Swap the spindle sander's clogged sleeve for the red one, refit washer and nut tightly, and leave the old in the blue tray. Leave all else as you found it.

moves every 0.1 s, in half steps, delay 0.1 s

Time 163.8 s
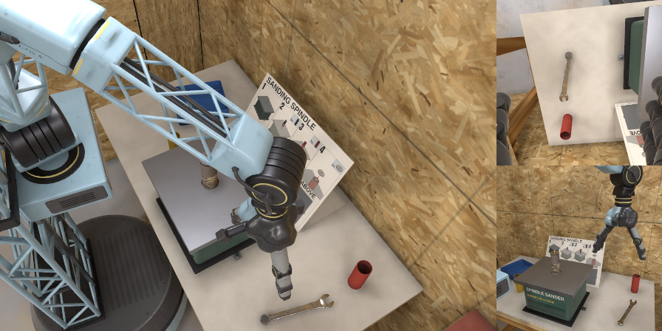C555 R508702344500600499463501593152t500408676i530590678m500590678r470590678e412578377

hold
Ri500503499r500503499
Ri500513494r500513494
Ri500520490r500520490
Ri500528482r500528482
Ri500522485r500522485
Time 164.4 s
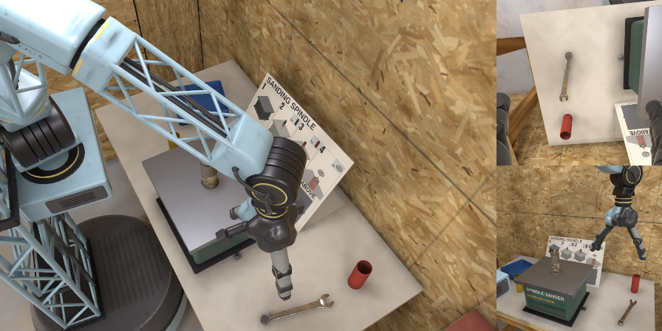C555 R508702344500600499463501593152t500408676i530609669m500590678r470609669e412578377

Ri500515489r500515489
Ri500508494r500508494
hold
hold
R497494504500506500500t500504500m500497500
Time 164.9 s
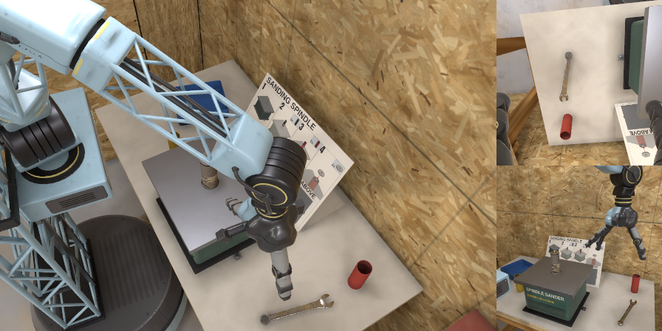C555 R508702344500600499463501593152t500407676i530624657m500590678r470624657e412578377

R494484510500518500500t500507500m500493500
R487480523500532500500t500510500m500490500
R481480536500546500500t500511500m500489500
R477484545500558500500t500510499m500490499
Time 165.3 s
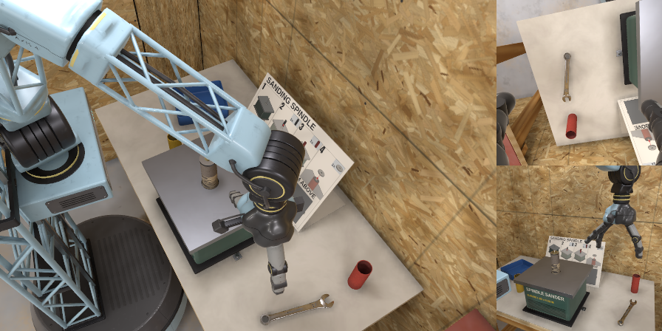C555 R506699347500600499481501598142t500416676i530625657m500581679r470625657e409575383

R475488550501566502500t500508499m500490499
R475492550501570502500t500506499m500490499
R475494546501572502500t500506500m500489500
R475494546500572500500t500507500m500489500
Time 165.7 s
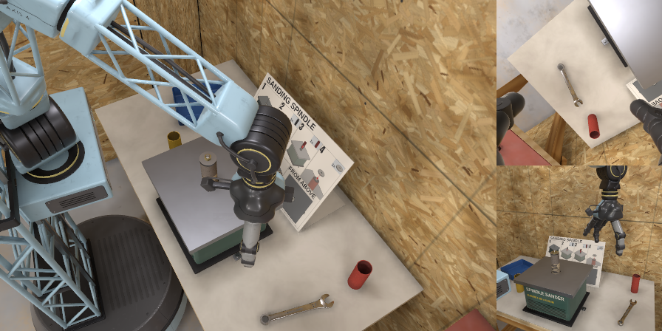C555 R501697358500600499531501595120t500425676i530625657m500568678r470625657e404572392

R476496543500570500500t500508500m500488500
R477498542501570502500t500509500m500488500
R478498539501570502500t500509500m500488500
R478500539501570502500t500509500m500488498
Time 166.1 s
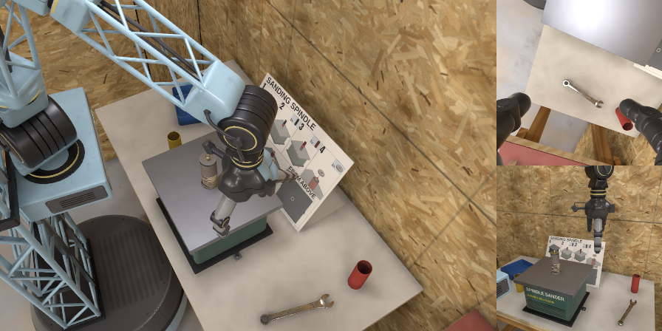C555 R496696367500600499575501566098t500433676i530625657m500555678r470625657e400570399

R478498539500570500500t500509500m500488492
R480498538500570500500t500509500m500488487
R480498538502570499500t500509500m500489485
R480500538503570501500t500509500m500490490
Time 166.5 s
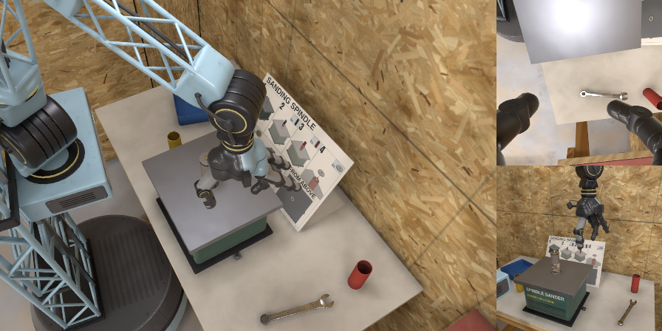C555 R492696376500600499598500518072t500443676i530625657m500538668r470625657e395568405

R480500538501572502500t500510496m500491494
R480502538500572500500t500511491m500490498
R480500538500570500500t500511486m500494499
R478498539501570502500t500511485m500495500
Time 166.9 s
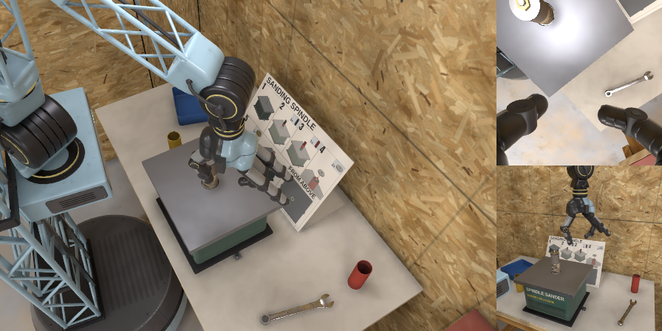C555 R488696384500600500594500465048t500456671i530625657m500527660r470625657e391567409

R480500538501570502500t500510489
R478500539500570500500t500509494
R478500539500570500500t500507498
R477500542500570500500t500506500
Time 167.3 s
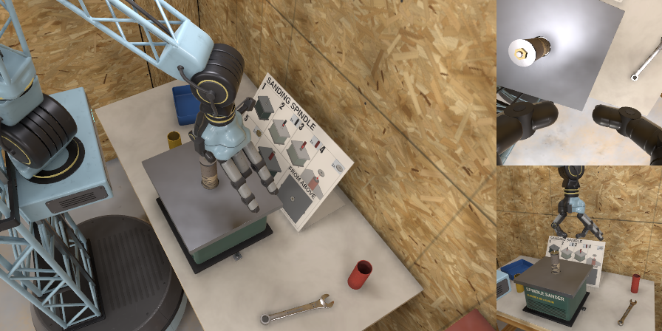C555 R483696393500600500563500422033t500468657i530625657m500524660r470625657e386567413

R477500542500572500500t500505501
R476500543501572502500i500499501m500498499r500499501
R475500546501570502500t500505499i500496503m500493497r500496503
R478504547500568500500t500501500i500499500m500500501r500499500
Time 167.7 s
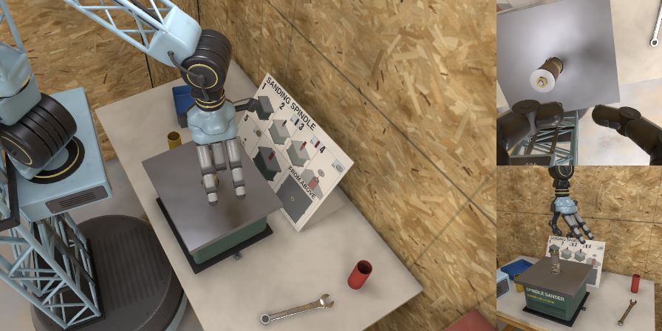C555 R478696402500600500513500401026t500473658i530625657m500523660r470625657e380567416

R477512545500564500500t500501500i500501499m500502501r500501499e481500520
R480520538500558500500
R486532528501554502500
R491534516503542501500
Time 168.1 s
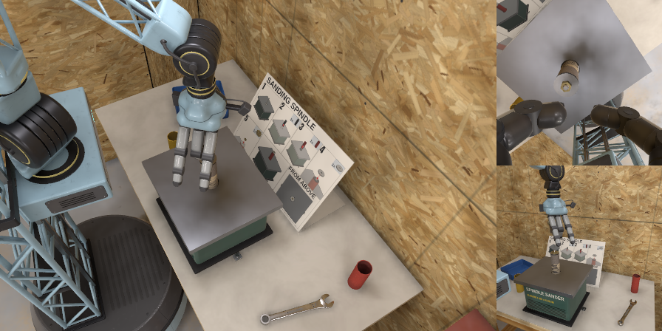C555 R474699411500600499467499406025t500474658i530625657m500523660r470625657e378567419

R495530507502530499500
R497520504500518500500
hold
hold
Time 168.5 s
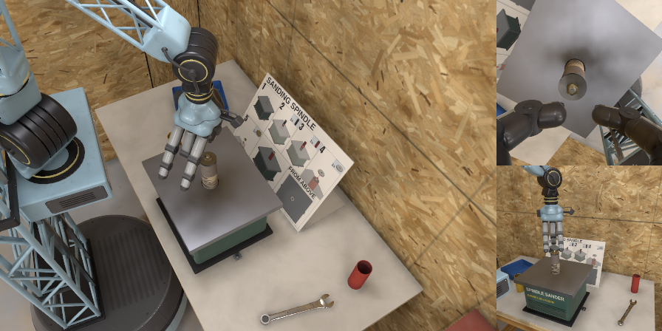C555 R473705413500600500449500414026t500474658i530625657m500524660r470625657e381567418

hold
R500502500
R502520504500502500500t500501500m500498500
R502538508500504500500t500504498i500496503m500493497r500496503
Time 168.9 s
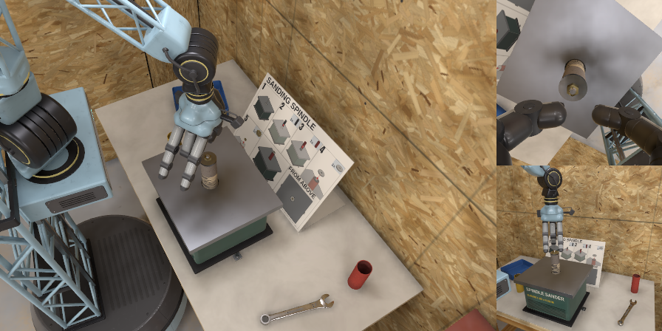C555 R473707413500600500449500414025t500475658i530625657m500523660r470625657e382567417

R503550510500506500500t500501500i500499500m500499500r500499500
R502550508t500504498i500497503m500494497r500497503
R502540504501502497500t500500501i500503498m500502501r500503498
R500526500
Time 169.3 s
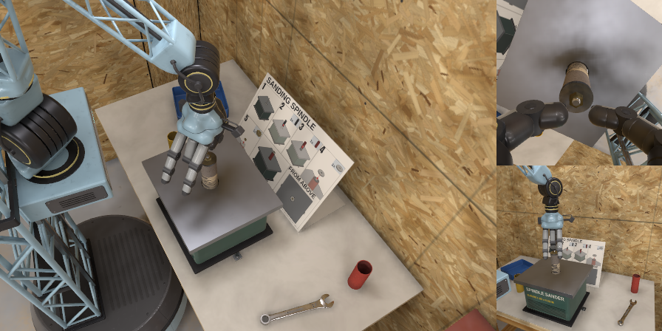C555 R474716415500600500446500416018t500477657i530623658m500519658r470623658e390567412

R498512501m500503502
hold
hold
hold
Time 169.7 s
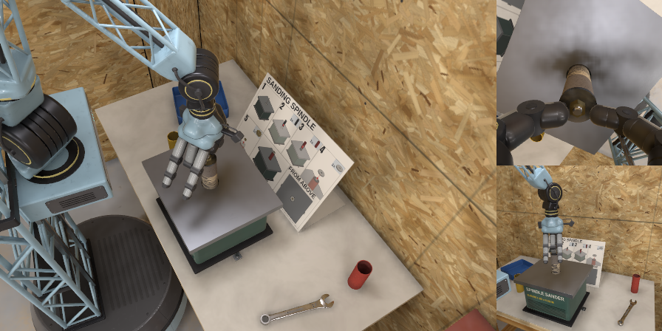C555 R474718415501600500446501416021t500477658i530625657m500521660r470625657e391568412

R502500499t500502500m500498500
Rt500506500m500495500
R502500499498496501500
R500500500498494501500m500495500
R500500500500490500500t500499500m500495500
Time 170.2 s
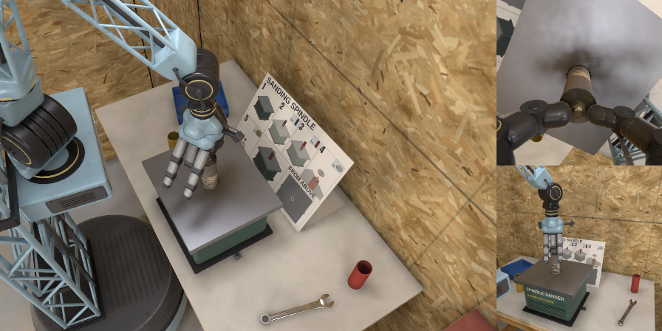C555 R474718415500600500448500415013t500481658i530625657m500517660r470625657e392568412

R499500498500484500500t500498500m500495500
R499500498500470500500m500495500
R500500500500452500500m500495500
R503500501500436500500t500502499i500499501m500497498r500499501
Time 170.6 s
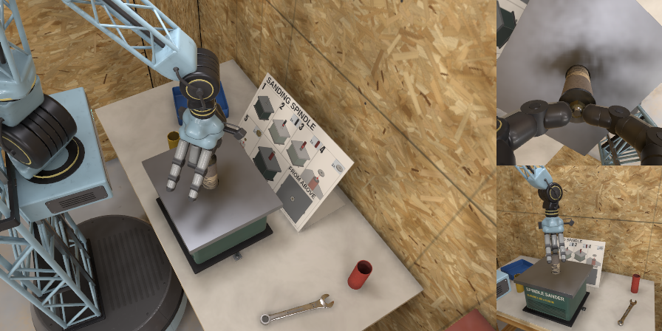C555 R474718415500600500464500407011t500479658i530625657m500513661r470625657e392568412

R503500501500424500500t500505498i500496503m500494496r500496503
R503500501500420500500t500507497i500492507m500492495r500492507
R503500501500420500500i500492507m500491495r500492507
R503500501500420500500t500507497i500492506m500490495r500492506
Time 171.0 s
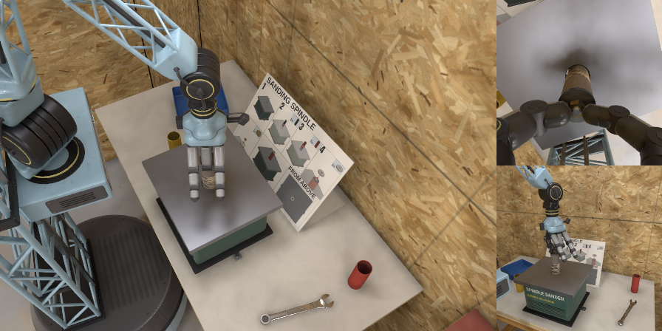C555 R475718415500600500527500404010t500480658i530619662m500514661r470619662e392568412

R503500501500418500500i500492506r500492506
R500500500502418499500i500492505r500492506
R500500500502420499500i500492505r500492505
R500500500500420500500i500492505
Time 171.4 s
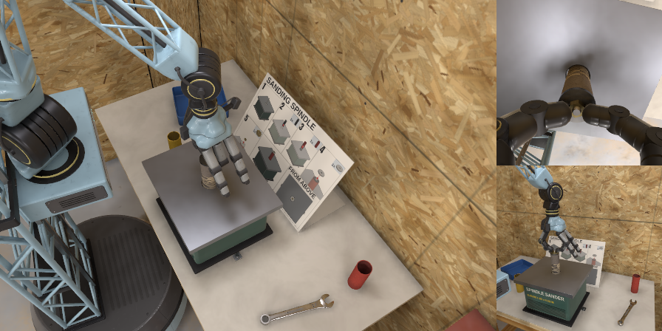C555 R475718415500600500573500431010t500480659i530610668m500513661r470611668e392568411

R500500500500418500500i500492505r500497502
R500500500500418500500i500493504r500495503
R500500500500420500500
R501500502500420500500i500497501r500497501
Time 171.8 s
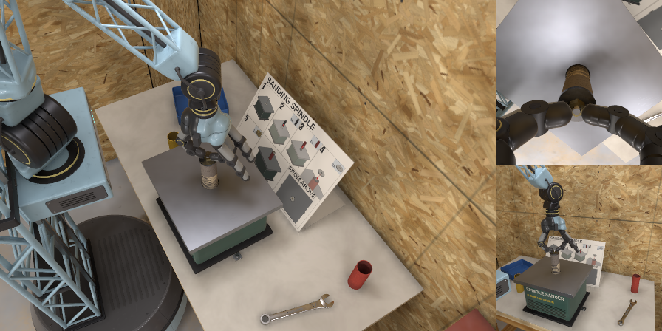C555 R475718415500600500599500486009t500480658i530601674m500513661r470604672e392568411

R500500500500420500500i500497501r500499500e500500491
R500500500500420500500i500497501r500498501
R498500501500410500500i500496502r500496502
R498500501500412500500
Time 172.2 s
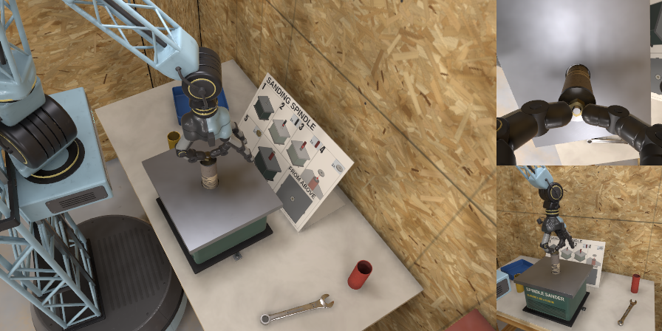C555 R475718416500600500590500544009t500480658i530597675m500513661r470601674e392568410

R500500500500418500500
R499502498500420500500r500497501
R499500498502420499500
R499500498502418499500
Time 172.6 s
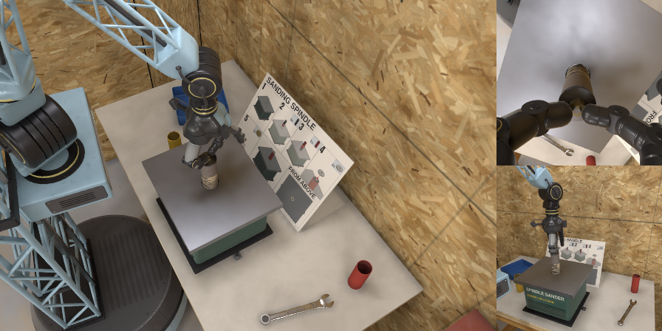C555 R475718416500600500547500588009t500481658i530595676m500513661r470597676e392568410

R499502498500418500500r500498501
R499502498499420498500
R499500498499420498500
R499500498500420500500
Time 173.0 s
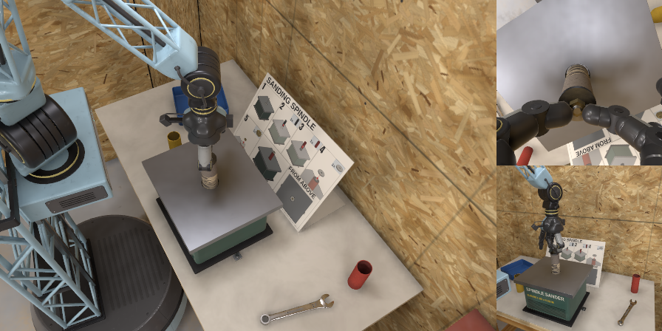C555 R474718416501600500488500599009t500481658i530595677m500513661r470595676e391568411

R501502497500418500500
R500502496500418500500
R501500497500420500500
R500500496500420500500
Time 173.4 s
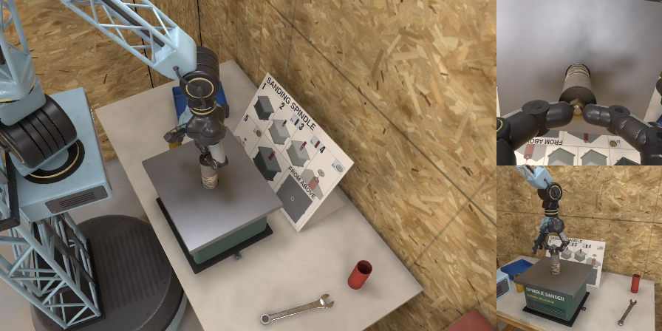C555 R474718416500600500433500574009t500481658i530595677m500514661r470594677e392568410

R500500496499420498500e501500493
R501502497499422498500
R503502496500442500500
R501500497500476500500
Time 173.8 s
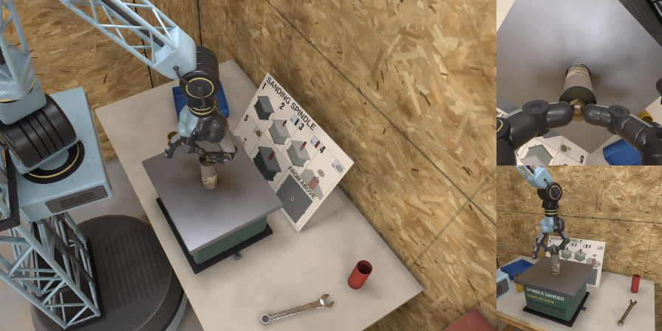C555 R474718416500600500403500525009t500481658i530595677m500514661r470594677e392567409

hold
hold
Rt500504497m500492495
R503502496500504500500t500502499m500496498
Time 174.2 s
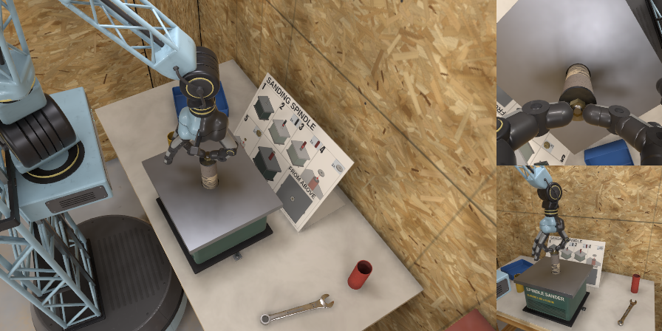C555 R474718416500600500402500521009t500481658i530595677m500514660r470594677e391567409

R503502496500508500500t500499500m500500501
R501500497500516500500m500501500
R502500499500542500500t500498500
R503500501500568500500m500501500
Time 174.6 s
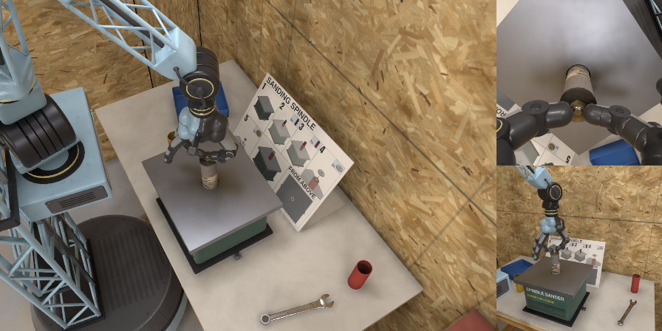C555 R474718415500600500406500535011t500481658i530595677m500515661r470594677e392567409

R504500503500582500500t500497500m500503500
R501500502500584500500t500494500i500507497m500507499r500507497
R501500502500582500500t500496500i500517491m500507499r500517491
R500500500500582500500t500498500i500521487m500504500r500523486
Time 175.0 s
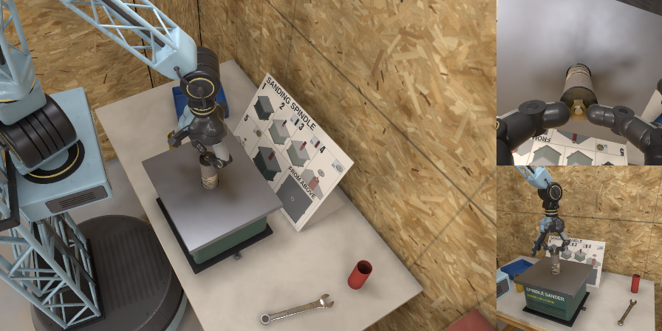C555 R474718416500600500444500583021t500476658i530602674m500521660r470601674e392567410

R500500500500582500500i500518487m500501500r500520487
R502500499500582500500i500514489r500512491
R503500501500582500500t500501500i500510492m500499500r500508493
R502500499501582502500
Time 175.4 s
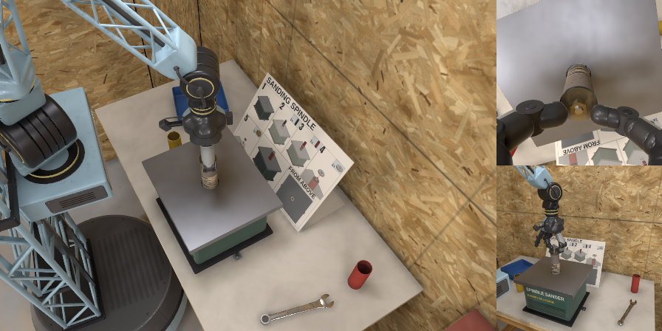C555 R475718416501600500503500600023t500476658i530622659m500522660r470619662e392567410

R500500500501582502500
R502500499500582500500i500501499r500505496
R500500500500582500500
R500500500500582500500r500505496
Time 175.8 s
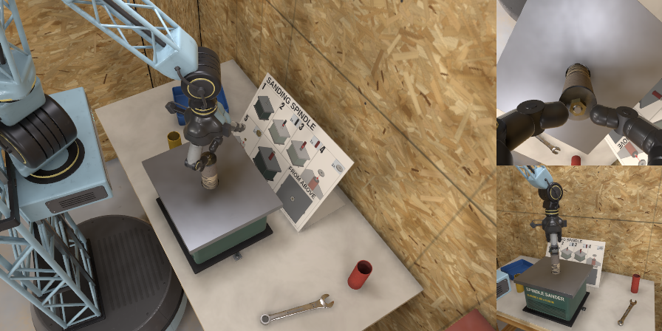C555 R475718416500600500561500579021t500477658i530624657m500521660r470623659e392568411

R502500499500580500500
R502500499500580500500
R500500500500582500500
R499500498500582500500
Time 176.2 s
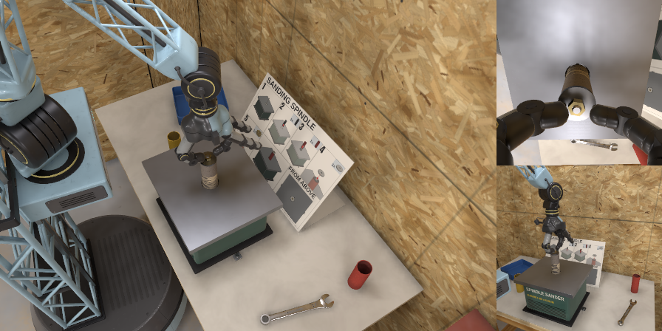C555 R475718415501600500596499529021t500477658i530625657m500521660r470623658e392567411

R499500498501582502500r500502498
R499500498501582502500
R502500499500582500500
R500500500500582500500
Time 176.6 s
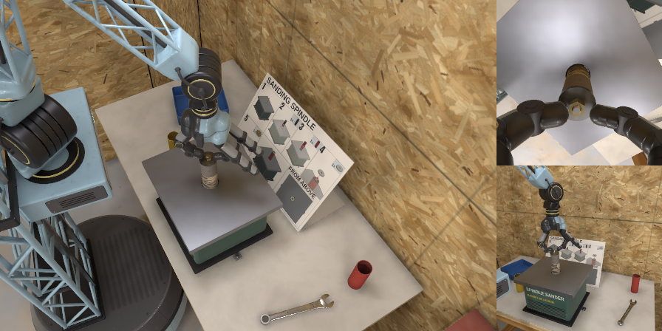C555 R475718415500600500595500468021t500477658i530625657m500521660r470623659e392568411

R499500498500582500500
R499500498500582500500r500503497
R498500501500582500500
R498500501500580500500
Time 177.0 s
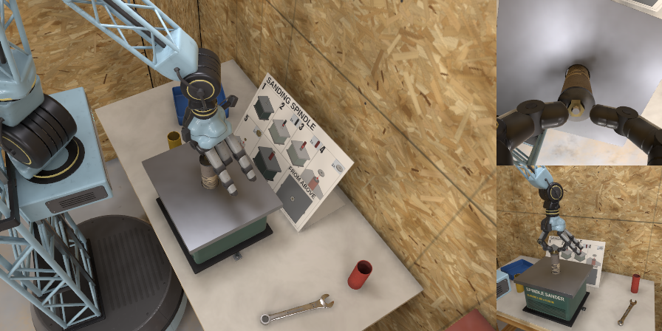C555 R475718415500600500558500418021t500477658i530625657m500521660r470623659e392567412

R499500498500580500500
R499500498500582500500
R500500500500582500500
R498500501500582500500
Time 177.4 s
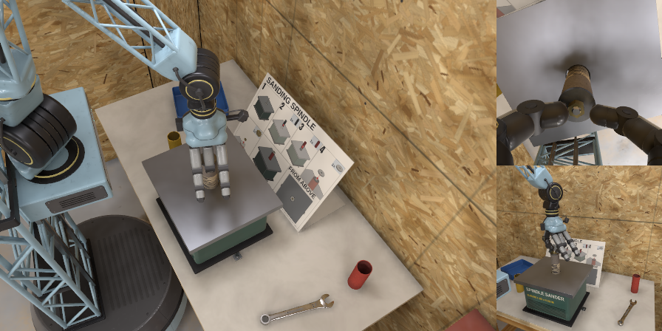C555 R474718415501600500492500400021t500477658i530625657m500521660r470622659e392567412

R498500501501582502500
R500500500501582502500
R500500500498582501500
R498500501498566501500
